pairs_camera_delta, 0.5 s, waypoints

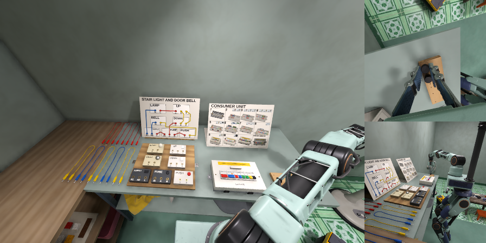R 703 287 667, -19 83 52, -4 52 -85, 23. Base. Camera 695, 0 -76 -65

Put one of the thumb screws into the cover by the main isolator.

position x=-7 y=-22 z=-14 rotation rx=+2.5 ry=-1.6 rz=-2.0 grip=-11 | base forward=+0 left=+0 turn_left=+0.0
